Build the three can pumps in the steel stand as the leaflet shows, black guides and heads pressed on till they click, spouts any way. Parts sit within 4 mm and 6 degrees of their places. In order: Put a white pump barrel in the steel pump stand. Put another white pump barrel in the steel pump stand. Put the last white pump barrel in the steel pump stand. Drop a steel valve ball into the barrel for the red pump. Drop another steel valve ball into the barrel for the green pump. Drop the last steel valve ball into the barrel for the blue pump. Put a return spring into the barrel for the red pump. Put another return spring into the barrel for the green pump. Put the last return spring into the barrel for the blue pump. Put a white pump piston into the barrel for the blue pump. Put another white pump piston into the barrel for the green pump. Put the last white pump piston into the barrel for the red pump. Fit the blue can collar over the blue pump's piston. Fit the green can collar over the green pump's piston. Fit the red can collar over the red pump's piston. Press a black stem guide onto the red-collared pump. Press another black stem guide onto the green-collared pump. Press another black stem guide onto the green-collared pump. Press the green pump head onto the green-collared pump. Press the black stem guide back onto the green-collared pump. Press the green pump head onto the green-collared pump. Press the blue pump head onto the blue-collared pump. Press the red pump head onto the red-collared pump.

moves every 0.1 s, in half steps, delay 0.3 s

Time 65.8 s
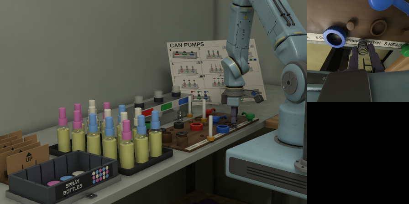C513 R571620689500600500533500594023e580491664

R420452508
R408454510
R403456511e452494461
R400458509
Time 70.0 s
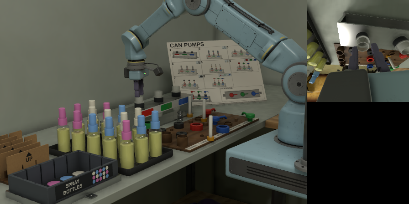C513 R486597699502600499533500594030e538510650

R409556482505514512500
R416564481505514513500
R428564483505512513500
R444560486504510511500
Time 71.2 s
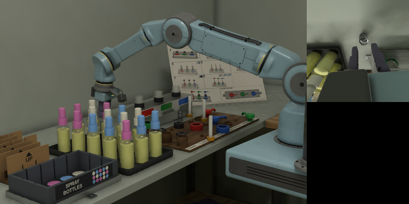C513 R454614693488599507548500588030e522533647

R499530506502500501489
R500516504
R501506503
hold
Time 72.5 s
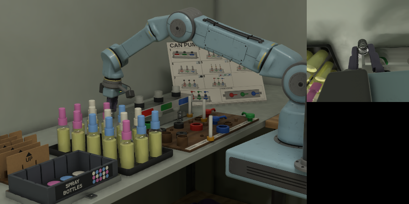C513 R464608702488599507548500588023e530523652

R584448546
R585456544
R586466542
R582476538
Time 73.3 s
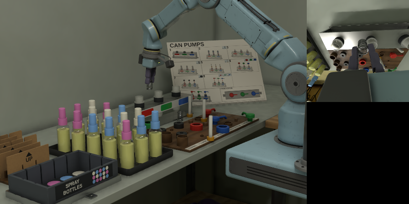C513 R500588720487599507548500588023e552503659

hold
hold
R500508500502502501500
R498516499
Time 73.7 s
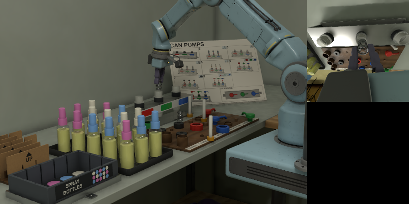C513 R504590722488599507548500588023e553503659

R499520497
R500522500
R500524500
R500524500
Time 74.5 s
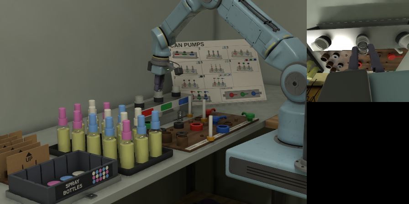C513 R504597722487599507549500587023e552505661

R500500500500500500510
R500500500500500500507
hold
hold
hold
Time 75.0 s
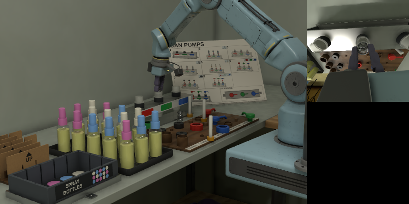C513 R504597722487599507549500587026e552505661

hold
hold
R517490493499500497500
R538486485496500494500
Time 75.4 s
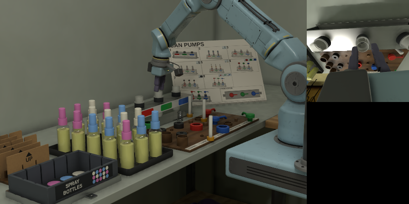C513 R504597722487599507549500587030e552505661

R559502489495500491500
R571530497495500488500
R570554508494500490500
R561566517494500490500
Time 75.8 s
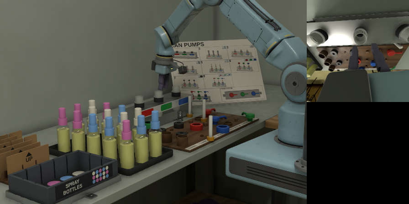C513 R511596720491599505549500587030e555502660

R535568524495500491500
R512558526496498494500
R503536517
R499512506
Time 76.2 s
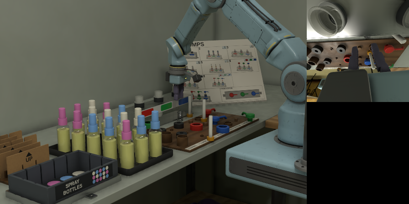C513 R524609722498600501549500587030e556507666

hold
hold
R502520501
R503538499
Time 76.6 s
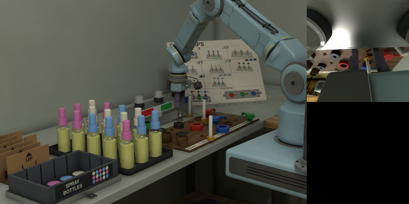C513 R524614725500600500548500588030e555512669

R502540501500502500500
R501530503500502500489
R501516503
R501506503
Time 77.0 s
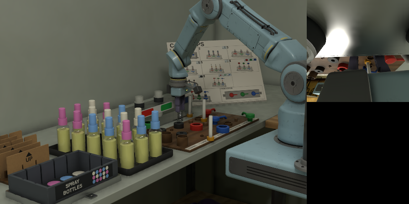C513 R524620725500600500549500587030e554515671

hold
hold
R500500500501500498495
hold
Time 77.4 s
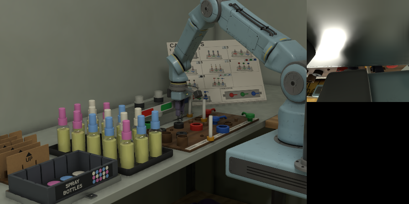C513 R525622725500600500549500587022e554517672

hold
R503468499
R504434500
R512408503
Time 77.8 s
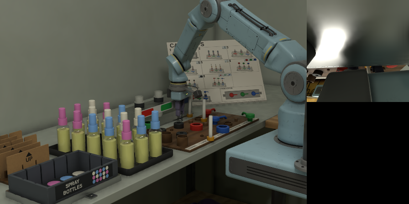C513 R525622725500600500549500587022e554517671

R516402512
R512402530
R498410546
R483430556
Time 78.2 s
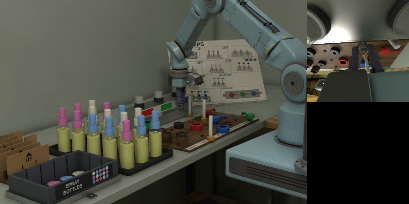C513 R527604726500600500549499587022e558506667

R476454562499500502500
R474488558
R479512548
R487514527
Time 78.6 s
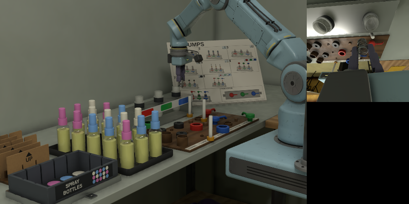C513 R524588738500600500549500587022e560509670

hold
hold
hold
R500510500
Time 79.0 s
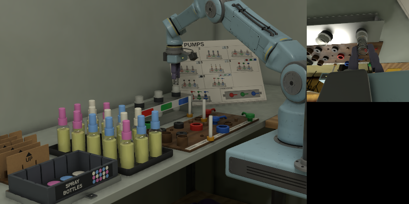C513 R522590745500600500549500587022e558517675

R502516501
R502522501
R500524500501500498500
R500526500
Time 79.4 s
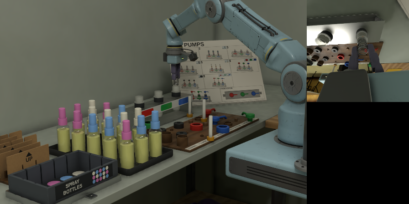C513 R522591745500600500549500587022e558517675

R500524500
R500514500
R500504500
hold
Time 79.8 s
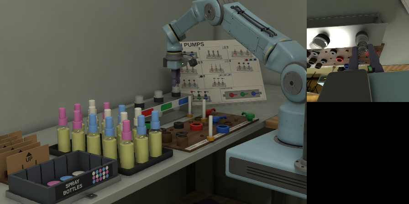C513 R522597745501600500549500587022e557519676

hold
R500500500500500500510
R500500500500500500508
hold
hold
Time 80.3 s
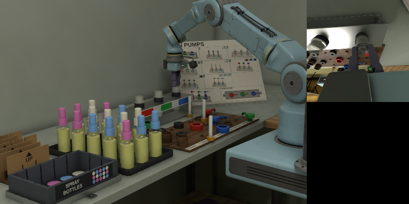C513 R522597745500600500549499587022e557520676

hold
hold
R512490493500504500500
R527482486500510500500
R544492484499516502500
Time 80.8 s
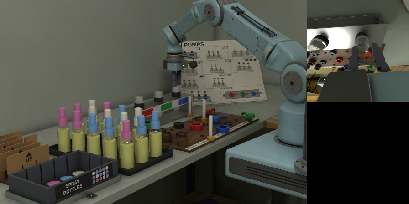C513 R522597745500600500549499587030e557520676

R551514487499516502490
R546532492500516500500
R534536494500514500500
R519526498500508500500
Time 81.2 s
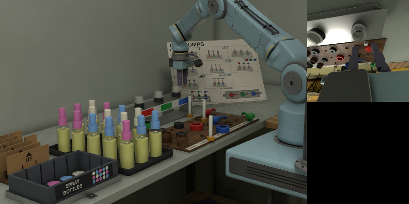C513 R530597741500600500557500582028e561512674

R506508501
hold
hold
R500524500
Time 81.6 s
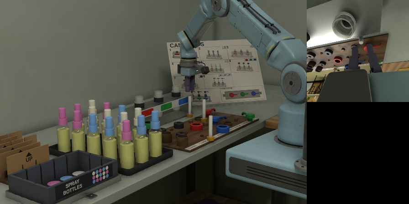C513 R535602741500600500563500578020e563512674

R500548500
R499552502
R501538503
R501520503
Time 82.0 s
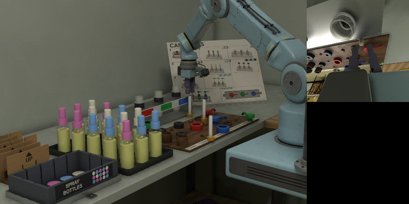C513 R535607741500600500563500578020e562514675

hold
hold
R501500498500502500489
hold
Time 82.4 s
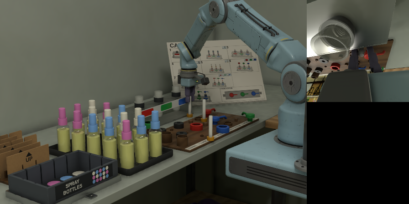C513 R535612741500600500563500578020e562517677

R502500501
R501500503
hold
R500500500500500500497
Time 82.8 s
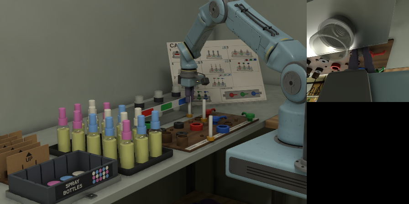C513 R535612741500600500563500577011e562517677

hold
hold
R505468494
R511434487
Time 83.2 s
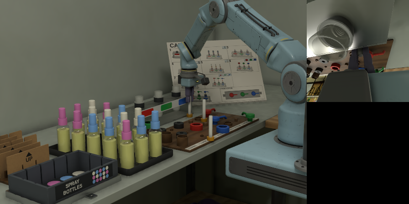C513 R535612741500600500563500577011e562517677

R511406487
R502400492
R486400502
R470408512
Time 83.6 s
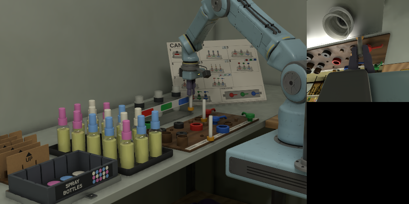C513 R537600739500600500563500577011e564509673

R455432520
R448456524
R448488524
R456514521
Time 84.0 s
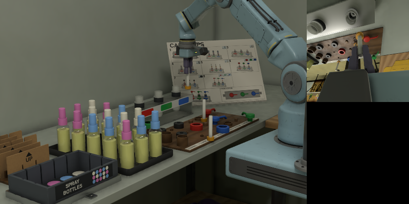C513 R530579742500600500563500577011e563506670

R474516512
R491506505
hold
hold
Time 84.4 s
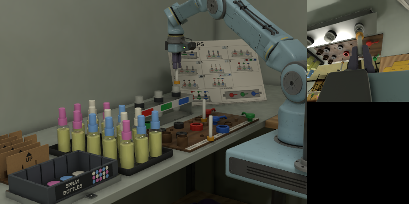C513 R522580746500600500563500577011e559515674

R502508501
R504514502
R502518501
R500520500
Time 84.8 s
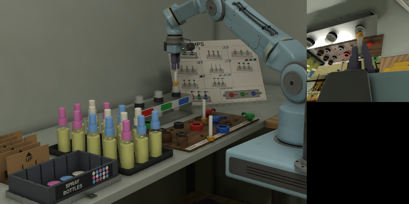C513 R522581746500600500563500577011e559515674

R500532500
R500546500
R500548500
R500538500
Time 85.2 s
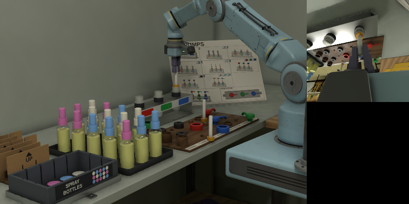C513 R522586746500600501563500577011e559516675

hold
R500516500
hold
hold
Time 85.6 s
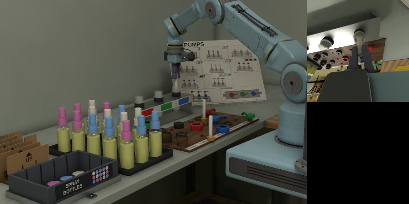C513 R522590746500600501563500577011e558518675

R500518500498498499494
R500524500
R500522500
hold
hold
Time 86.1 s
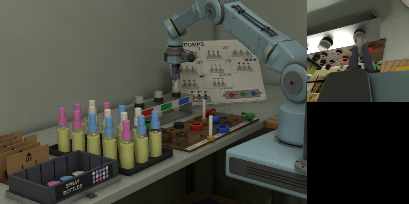C513 R522592746500600501563500578011e558519676

hold
hold
R500506500
R500500500500500500510
R499498497500500500508
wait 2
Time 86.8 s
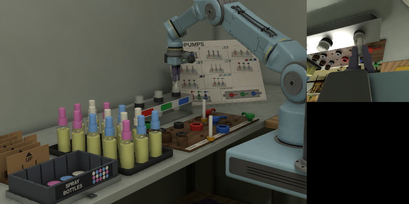C513 R522592746500600500563500578011e558519676

hold
hold
R520498478e503468481
R541498453
R554500435
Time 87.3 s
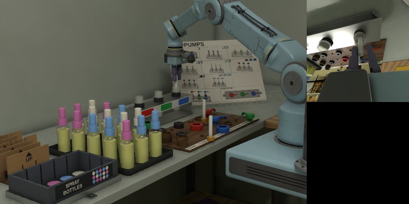C513 R522592746500600500563500578019e558518676

R559512429
R562520424
R566524421498502499500
R560530427
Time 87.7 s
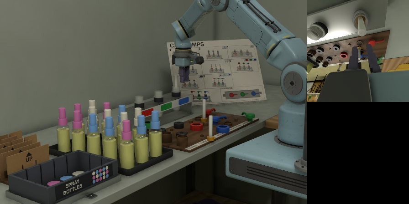C513 R533593733500600501563500578019e562503667

R550534440
R531524464
R511508487
R501500498
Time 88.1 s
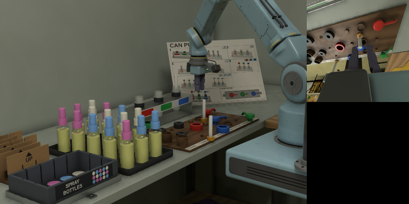C513 R545599717500600500563500578019e568493660

hold
R500502500
R500520500
R501542498
R501548498
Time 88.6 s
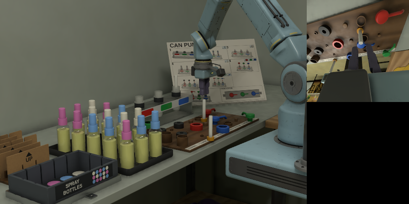C513 R546600715500600500563500577019e568493660

R500542500
R502526501
hold
R500500500
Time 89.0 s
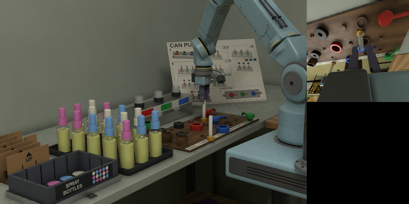C513 R547608715500600500563500577019e566497664

R497500501502500501490
R499500502
hold
hold
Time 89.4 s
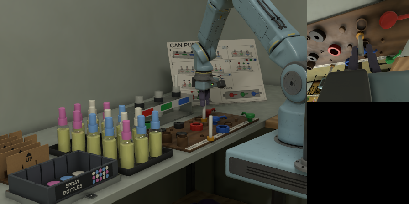C513 R547610715500600500563500578019e566498664

hold
R502500501500500500497
hold
R500500500
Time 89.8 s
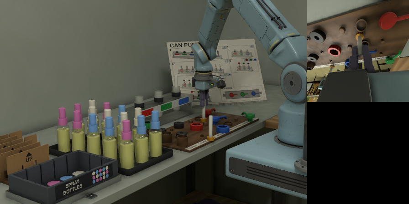C513 R547610715500600500563500578011e566498664

hold
R500498500
R500480500
R497456501
R476436504
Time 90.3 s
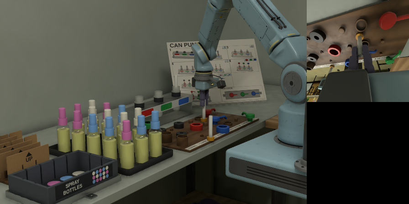C513 R547610715500600500563500578011e566498664

R449426508
R428426511
R420430512
R415438514
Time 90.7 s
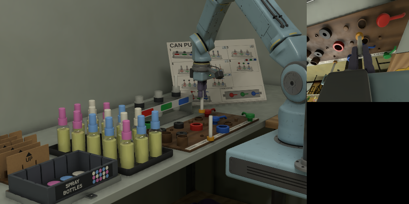C513 R541598716499600501563500578011e566493659

R411442514
R410454516
R408464515
R422486513498498499500
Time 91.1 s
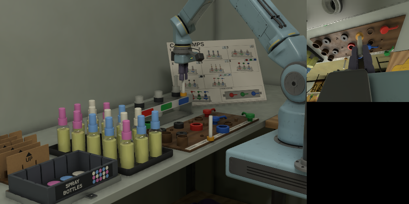C513 R523583720500600501563500577011e560495656

R439506510
R466514506
R488506501
hold
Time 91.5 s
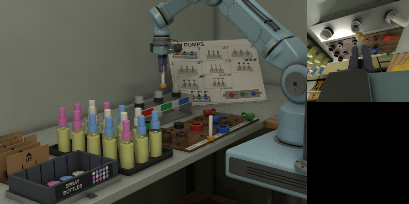C513 R506579723501600500563500578011e551505659

hold
R500508500
R498514499
R498522499
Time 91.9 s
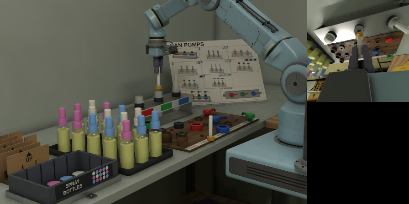C513 R505580723500600500563500578011e550506660

R500526500
R502538501
R502552501
R499552502
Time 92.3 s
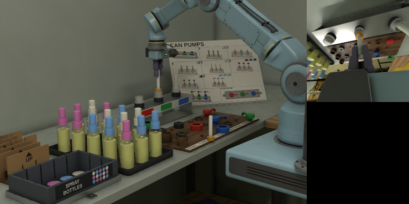C513 R504584723500600500563500578011e550507660

R500540500
R501526498
hold
R500512500
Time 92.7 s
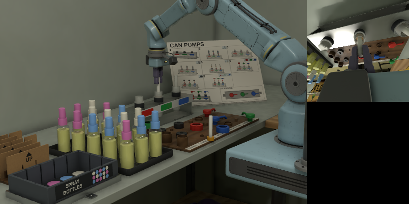C513 R504591724500600500563500578011e548510662

hold
R500510500
R500504500
R502500501500500500508
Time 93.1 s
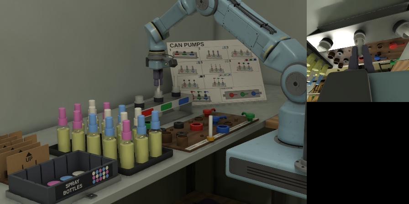C513 R504592724500600500563500578011e548510662

R502498501
hold
R500498500
hold
hold
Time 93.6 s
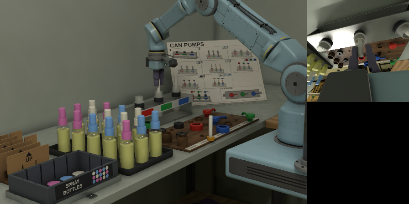C513 R505592724500600500563500578019e548510662

R511492483
R525486463
R540486442
R550496429
R558502417e526436446
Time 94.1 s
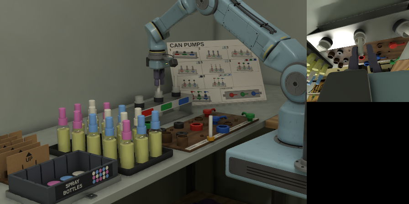C513 R506591721500600500563500578019e550505659

R559506411
R558508410
R558510410
R558510410
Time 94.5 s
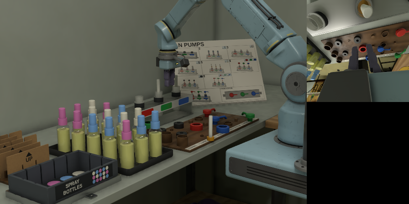C513 R517590704500600500563500578019e556491647

R556514409
R557516407
R555516411498502499500
R555518411
